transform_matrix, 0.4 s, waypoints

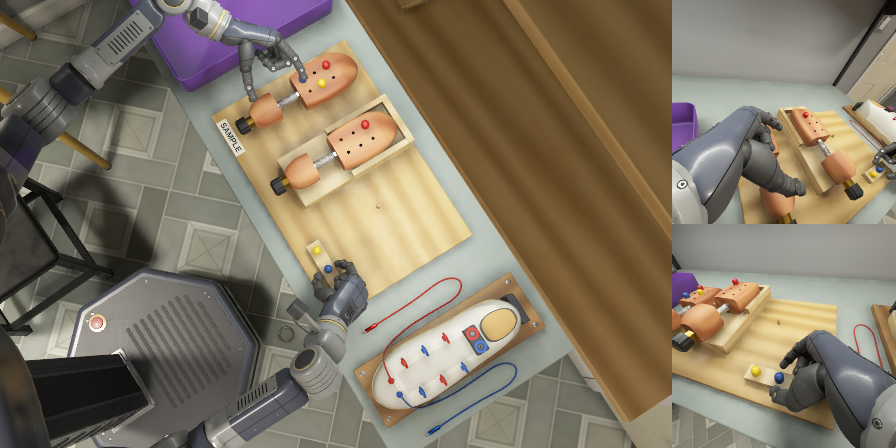R 492 -94 41, 3 63 -78, 100 -3 1, 17, tips 15 23 124, 15 68 126, 6 43 74, -10 40 66, -21 39 60. L 598 239 136, -14 -80 -58, -98 18 -1, 59, tips 15 4 125, 15 -97 125, 6 -44 74, -10 -40 66, -21 -39 60. Base. Camera 421 -196 1329, 10 13 -99, 83 -56 1
right matrix: 0.020 0.999 0.027 0.492 0.778 -0.033 0.627 -0.094 0.627 0.008 -0.779 0.041; gripper: 0.017; thumb: 0.015 0.023 0.124; index: 0.015 0.068 0.126; middle: 0.006 0.043 0.074; ring: -0.010 0.040 0.066; little: -0.021 0.039 0.060
left matrix: -0.106 -0.984 -0.141 0.598 -0.567 0.176 -0.804 0.239 0.817 -0.006 -0.577 0.136; gripper: 0.059; thumb: 0.015 0.004 0.125; index: 0.015 -0.097 0.125; middle: 0.006 -0.044 0.074; ring: -0.010 -0.040 0.066; little: -0.021 -0.039 0.060
base: 0.000 0.000 0.000

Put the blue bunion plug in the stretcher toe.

right matrix: 0.021 0.999 0.028 0.492 0.778 -0.034 0.627 -0.093 0.628 0.009 -0.778 0.035; gripper: 0.008; thumb: 0.014 0.029 0.124; index: 0.015 0.059 0.126; middle: 0.006 0.044 0.074; ring: -0.010 0.041 0.065
left matrix: -0.106 -0.984 -0.141 0.598 -0.567 0.176 -0.805 0.239 0.817 -0.006 -0.577 0.136; thumb: 0.015 0.003 0.124
